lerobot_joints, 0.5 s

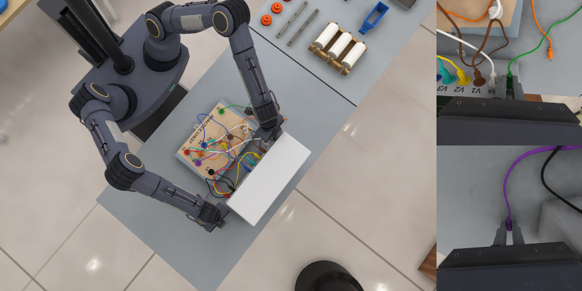R joints 6 63 3 61 -34 39 19, 698 -244 885, 34 -2 -94, 8 100 1, 11. L joints -3 50 7 77 -42 42 32, 645 149 970, 34 0 -94, 1 100 0, 11. Torso joints 577. Base. Camera 617 -150 2131, -10 11 -99, 78 63 -1
{"right_j1.pos": 5.9, "right_j2.pos": 62.6, "right_j3.pos": 2.6, "right_j4.pos": 60.7, "right_j5.pos": -33.8, "right_j6.pos": 38.7, "right_j7.pos": 19.1, "right_grip.pos": 10, "left_j1.pos": -3.5, "left_j2.pos": 50.0, "left_j3.pos": 6.9, "left_j4.pos": 76.5, "left_j5.pos": -41.5, "left_j6.pos": 42.4, "left_j7.pos": 31.7, "left_grip.pos": 10, "t1.pos": 576.7, "forward.pos": 0.0, "left.pos": 0.0, "turn_left.pos": 0.0}

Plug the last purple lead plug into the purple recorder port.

{"right_j1.pos": 0.7, "right_j2.pos": 45.5, "right_j3.pos": 0.7, "right_j4.pos": 80.8, "right_j5.pos": -34.4, "right_j6.pos": 37.3, "right_j7.pos": 24.3, "right_grip.pos": 0, "left_j1.pos": -3.6, "left_j2.pos": 49.2, "left_j3.pos": 7.1, "left_j4.pos": 76.9, "left_j5.pos": -41.3, "left_j6.pos": 43.0, "left_j7.pos": 31.6, "left_grip.pos": 20, "t1.pos": 576.7, "forward.pos": 0.1, "left.pos": 0.0, "turn_left.pos": 0.0}
